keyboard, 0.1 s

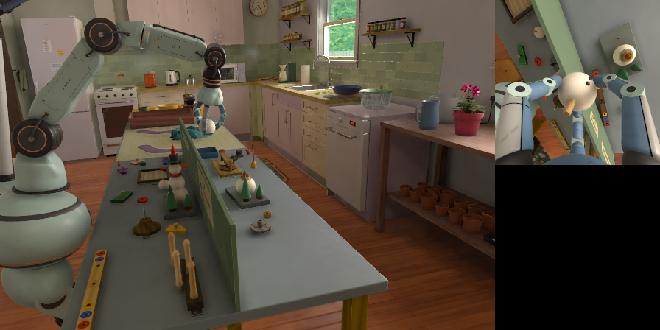R -159 255 1325, -19 96 18, 76 26 -59, 54, tips 0 -35 146, 30 17 146, -30 18 146. Base. Camera 554, -1 30 96, 100 5 0

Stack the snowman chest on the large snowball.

> d24 f11 w5 e4 x15
